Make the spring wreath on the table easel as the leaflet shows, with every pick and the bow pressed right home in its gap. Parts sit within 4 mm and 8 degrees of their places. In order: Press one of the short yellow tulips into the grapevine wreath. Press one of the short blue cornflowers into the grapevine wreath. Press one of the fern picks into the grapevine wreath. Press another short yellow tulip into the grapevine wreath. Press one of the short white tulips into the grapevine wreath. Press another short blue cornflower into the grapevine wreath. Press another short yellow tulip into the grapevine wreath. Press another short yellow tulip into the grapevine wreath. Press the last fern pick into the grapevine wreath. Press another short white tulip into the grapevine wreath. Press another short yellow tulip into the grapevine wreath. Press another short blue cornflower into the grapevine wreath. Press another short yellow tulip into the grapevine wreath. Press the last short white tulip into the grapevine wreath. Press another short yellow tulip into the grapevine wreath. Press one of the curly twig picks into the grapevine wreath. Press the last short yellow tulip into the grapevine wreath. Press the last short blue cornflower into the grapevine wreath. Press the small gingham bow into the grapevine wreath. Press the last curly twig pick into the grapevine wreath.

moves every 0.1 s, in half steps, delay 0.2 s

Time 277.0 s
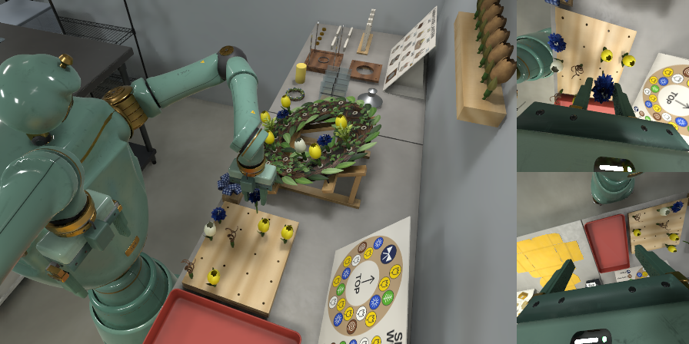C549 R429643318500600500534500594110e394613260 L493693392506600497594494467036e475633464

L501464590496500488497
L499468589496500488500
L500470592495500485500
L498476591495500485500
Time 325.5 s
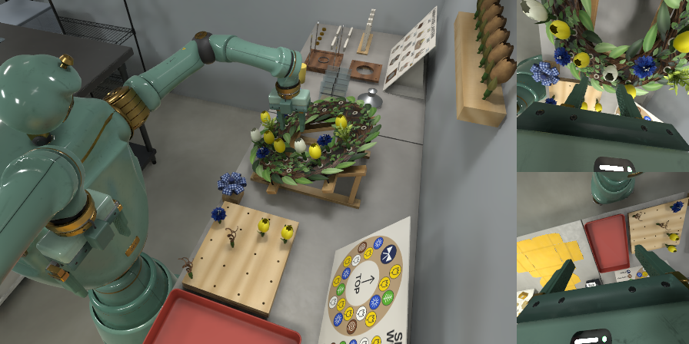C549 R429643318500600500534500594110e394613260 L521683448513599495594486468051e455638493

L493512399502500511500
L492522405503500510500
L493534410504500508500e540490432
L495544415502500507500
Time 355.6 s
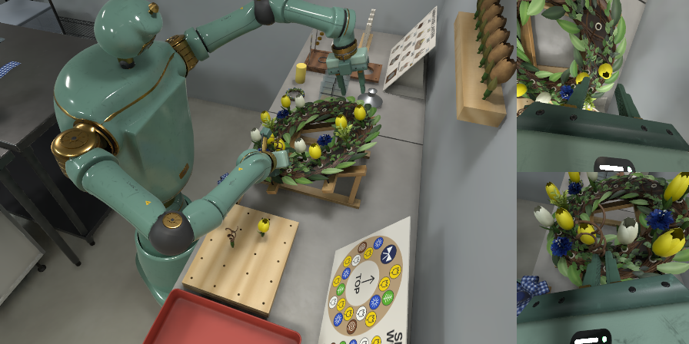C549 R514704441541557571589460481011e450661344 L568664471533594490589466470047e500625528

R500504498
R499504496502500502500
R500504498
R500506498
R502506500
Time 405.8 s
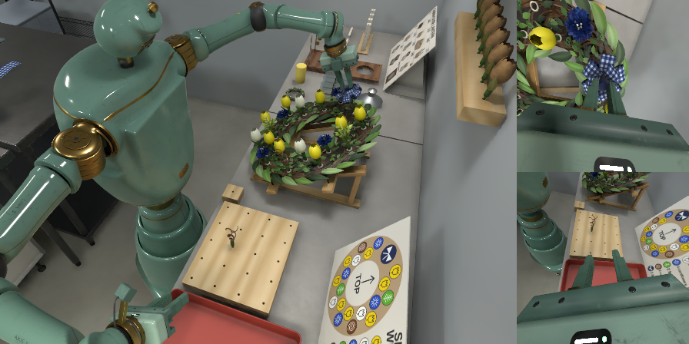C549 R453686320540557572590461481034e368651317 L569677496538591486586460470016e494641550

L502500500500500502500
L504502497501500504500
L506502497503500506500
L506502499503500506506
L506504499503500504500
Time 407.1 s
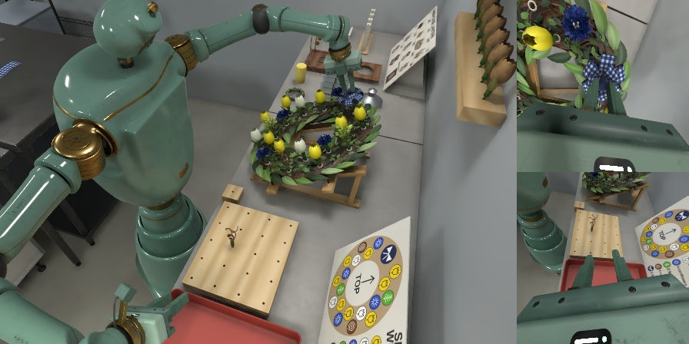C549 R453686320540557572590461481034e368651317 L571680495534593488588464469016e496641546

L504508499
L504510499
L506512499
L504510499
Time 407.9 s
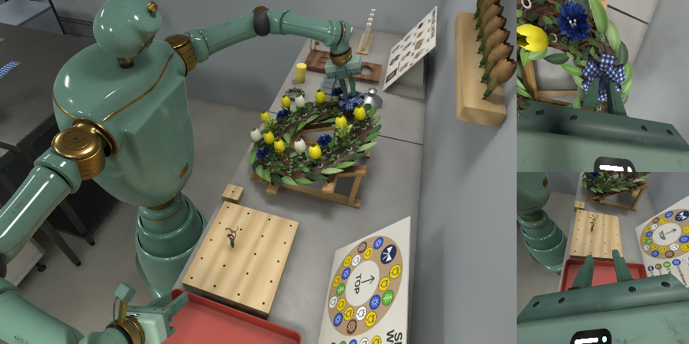C549 R452686320540557572590461481034e368651317 L572684494534593488588464469016e497643545

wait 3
L500500500
L502504500
L504508499
L504512499
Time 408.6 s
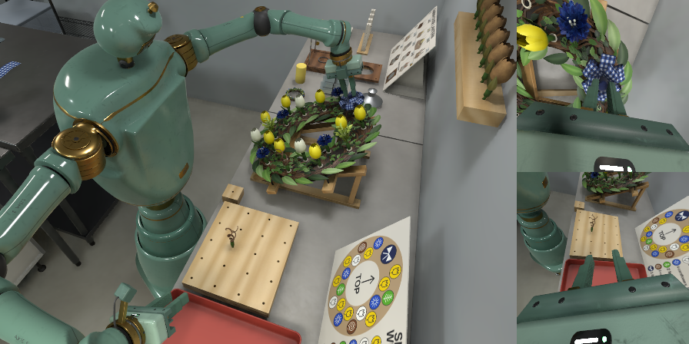C549 R453686320540557572590461481034e368651317 L572683494534593488588464469016e497643545

L506514499
L508516498
L508518498
L508516498
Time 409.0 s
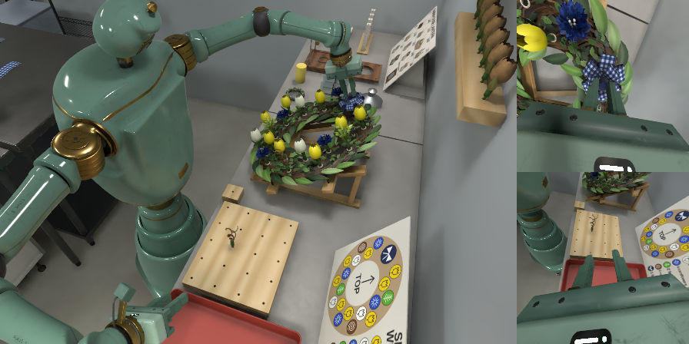C549 R452686320540557572590461481034e368651317 L573684494534593488588464469016e497643545

L508516498
L508516498
L508516498
hold
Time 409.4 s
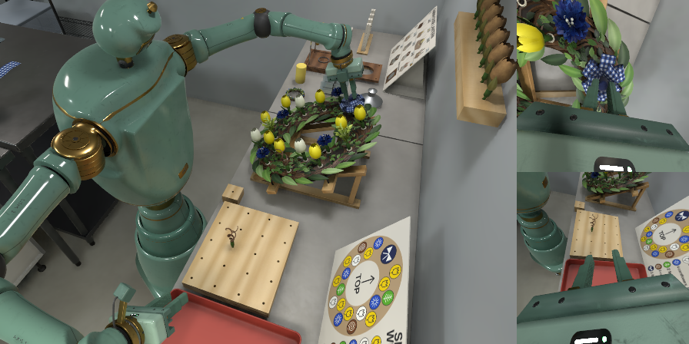C549 R452686320540557572590461481034e368651317 L573686494534593488588464469016e498644544

hold
L504506501
L502504502500500500515
L502504502500500500511
hold
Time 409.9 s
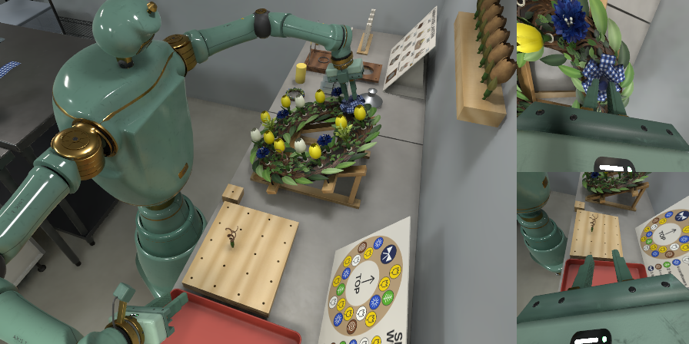C549 R452686320540557572590461481034e368651317 L574687494534593488588464469016e498644544

hold
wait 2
L500496500
L496488501
L491476504
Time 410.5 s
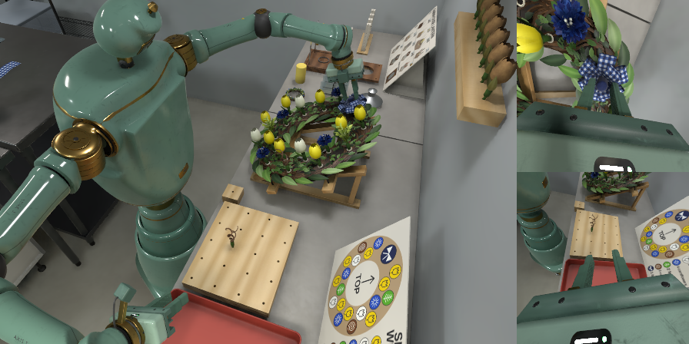C549 R452686320540557572590461481034e368651317 L574687494534593488588464469027e498644544

L483464505
L477448507
L473438507500500500508
L464432495502502498500
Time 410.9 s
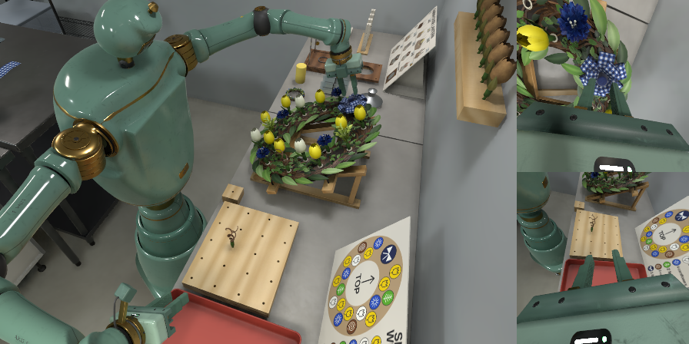C549 R453686320540557572590461481034e368651317 L572681495534593488588464469027e497643545

L455434478506504497500
L450450455509508496500
L452468434513512493500
L456488421515514491500
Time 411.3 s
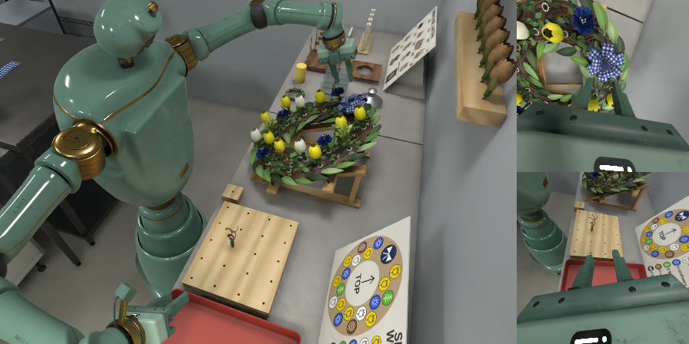C549 R453686320540557572590461481034e368651317 L564668493536593489587463467035e495637548

L460498418518518490500e516474458
L462504420520520488500
L465506423520522488500
L468508429522522488500
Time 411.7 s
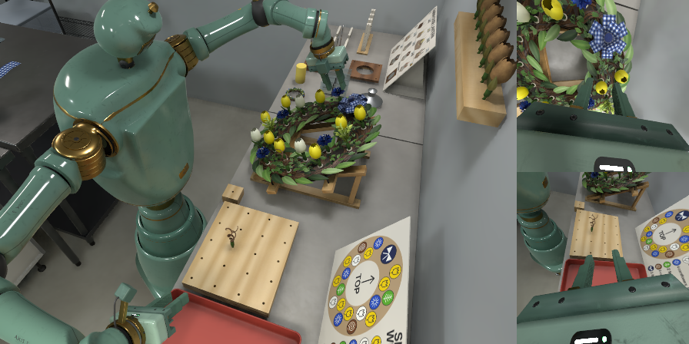C549 R453686320540557572590461481034e368651317 L555666476541591496579462453035e497632542

L470508432522522488500
L474508440522522486500
L477506445522522486500
L477506447522520486500
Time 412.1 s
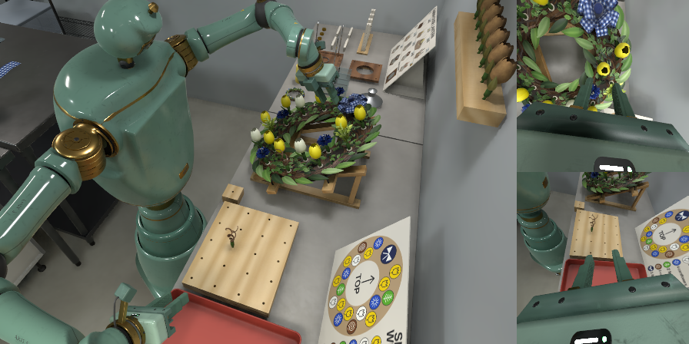C549 R453686320540557572590461481034e368651317 L548667462550587503567464435035e501629531

L475506446522520488500
L476506448522522488500
L476506448522522486500
L476506452520522486500
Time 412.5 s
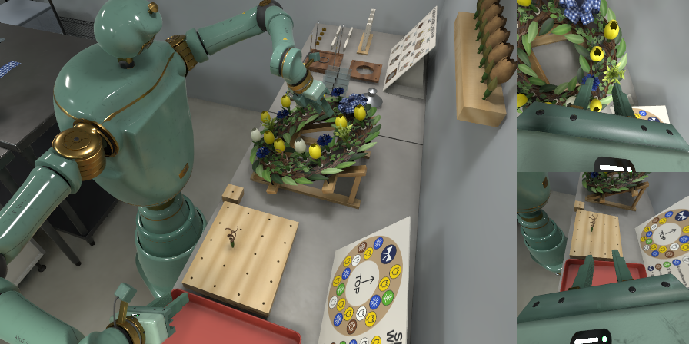C549 R453686320540557572590461481034e368651317 L544669450559580508553469421035e503626519

L477506454522522486500
L475506454522522488500
L475508454522522488500
L473510456522522486500
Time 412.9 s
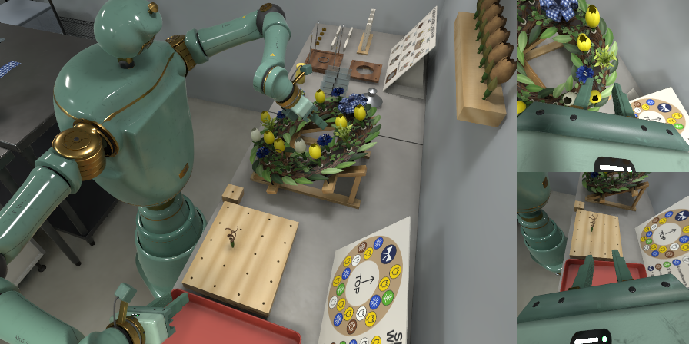C549 R453686320540557572590461481034e368651317 L539670440568572510537478410035e504625508

L472512459522522486500
L470514461522520486500
L468514461520522486500
L468514463516524487500
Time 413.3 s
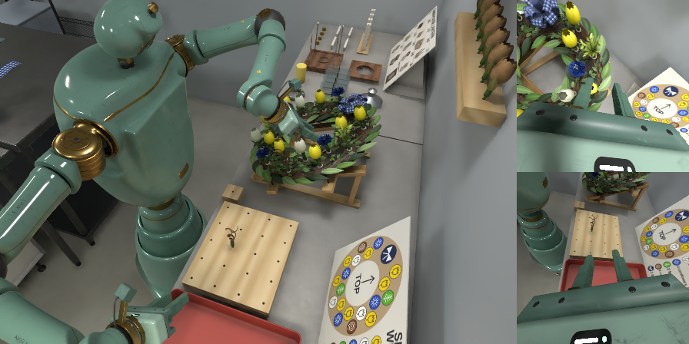C549 R453686320540557572590461481034e368651317 L533673431576564510520491403035e503624498

L465516466510528488500
L466518470504530489500
L464520470500532490500
L464520472498532490500
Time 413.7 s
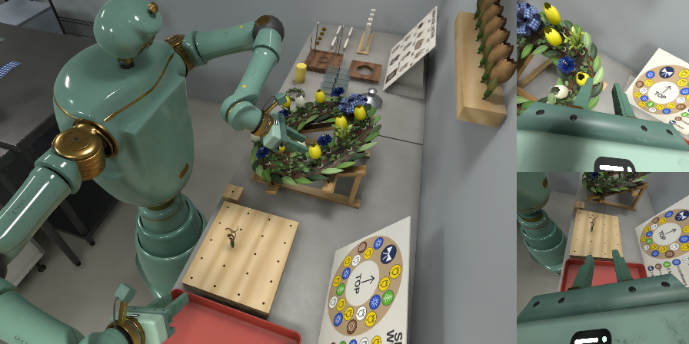C549 R453686320540557572590461481034e368651317 L526676423583555501502499400035e502625490

L464522472498532490500
L463524477498532490500
L461524477498532490500
L459526479496532491500
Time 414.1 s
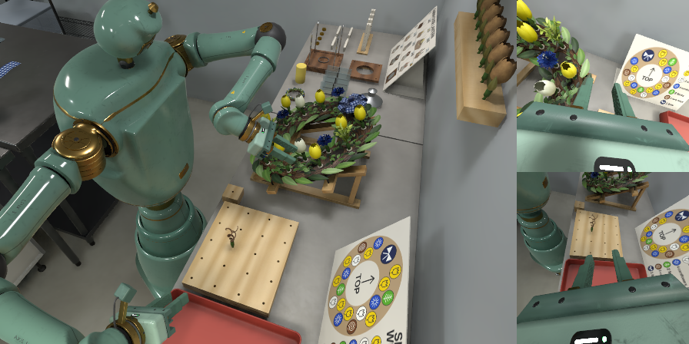C549 R453686320540557572590461481034e368651317 L519681417585549482479500402035e503630489

L458526482496532491500
L456528484497532493500
L456528484497534494500
L455530486497534496500
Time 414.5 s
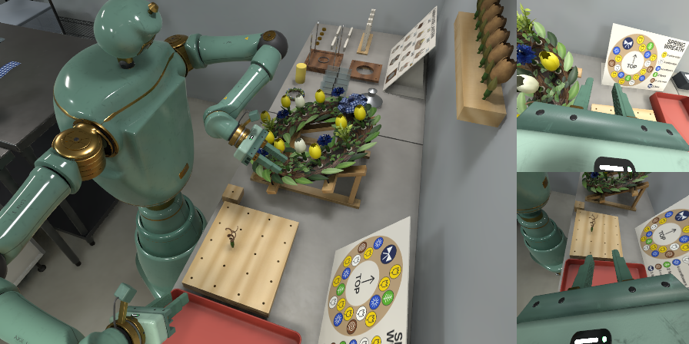C549 R453686320540557572590461481034e368651317 L511686413582543461457500410035e505636490

L453532489498534498500
L451534487500534500500
L449534488502534502500
L448536484505532505500
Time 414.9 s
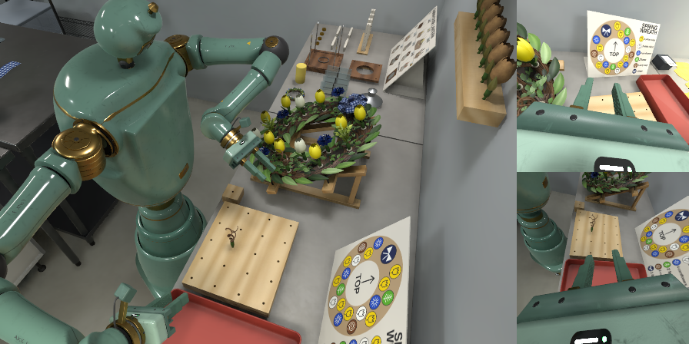C549 R453686320540557572590461481034e368651317 L501693410571540442437500422035e506641492

L446538482508532509500
L441544481510532508500
L438550484512532508500
L435558482512530508500
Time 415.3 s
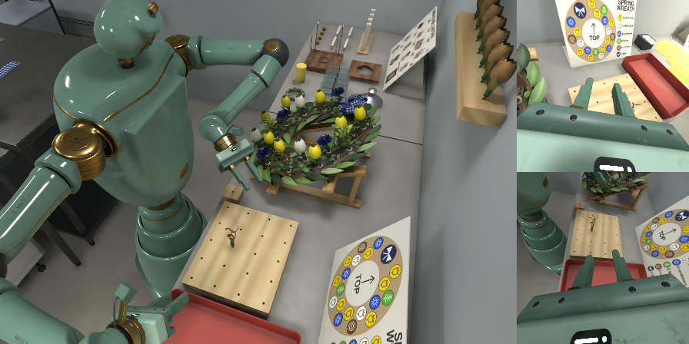C549 R453686320540557572590461481034e368651317 L490700407554545429421500439035e506643492

L437564480512528508500
L443568481509522506500e490528459
L454564483507516505500
L464560485505512503500
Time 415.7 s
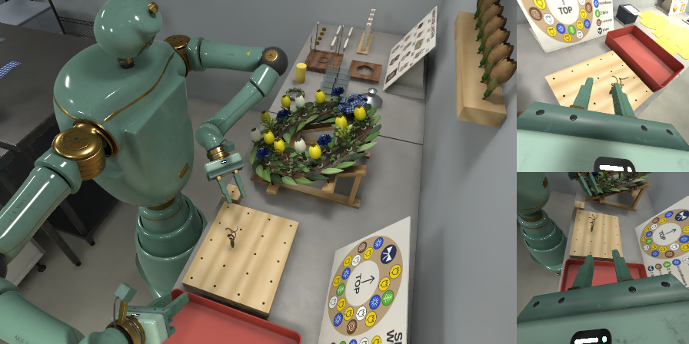C549 R453686320540557572590461481034e368651317 L477713403537554424410500457035e505647486

L475554487504508501500
L482544489502506502500
L486534491
L493524493
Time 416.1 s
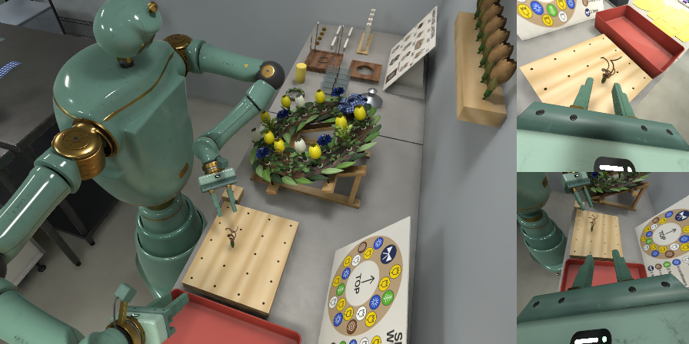C549 R453686320540557572590461481034e368651317 L470725399530557423407500463035e503655479

L495516497
hold
hold
hold
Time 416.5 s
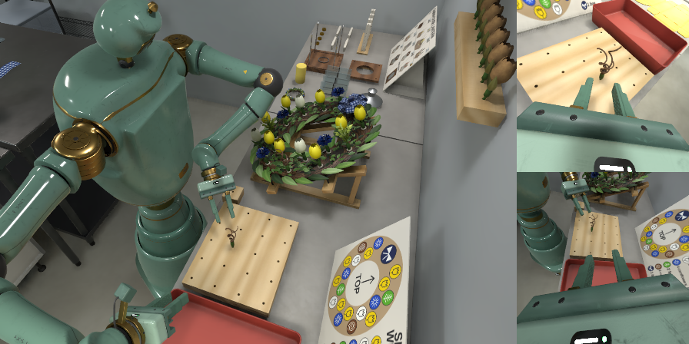C549 R453686320540557572590461481034e368651317 L469730398529557423407499464035e502660477

L500504498
L503510493
L505518485
L508524478
L509526474
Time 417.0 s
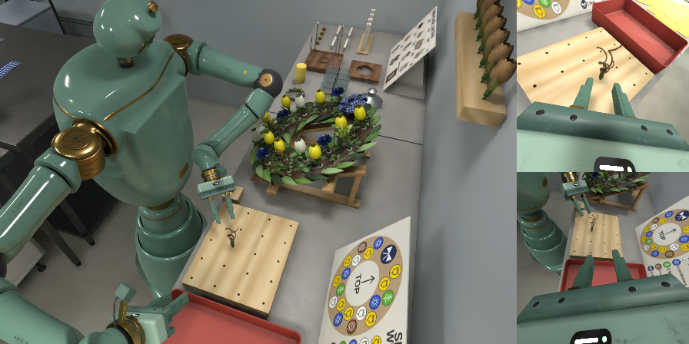C549 R453686320540557572590461481034e368651317 L469731397529557423407499464035e502660476

L511526473
L511526473
L511524473
L510520476
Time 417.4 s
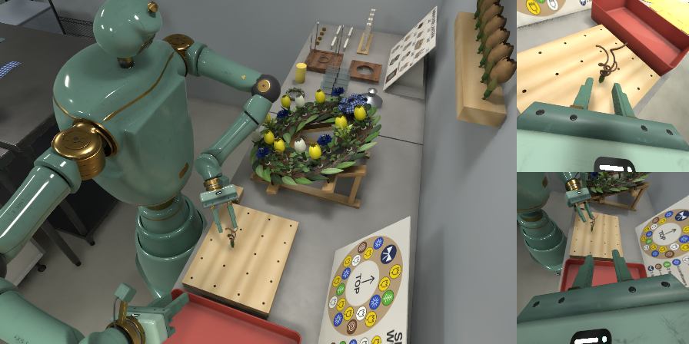C549 R453686320540557572590461481034e368651317 L471737392529557423407499464035e500664473

L508518480e493516493
L507514482e496520499
L505512483e496522501
L504510487
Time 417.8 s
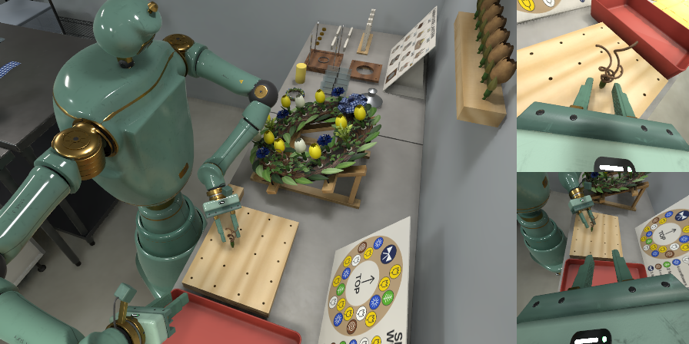C549 R453686320540557572590461481034e368651317 L473741387529557423407499464035e498667471

L504504491
hold
L500500500
hold
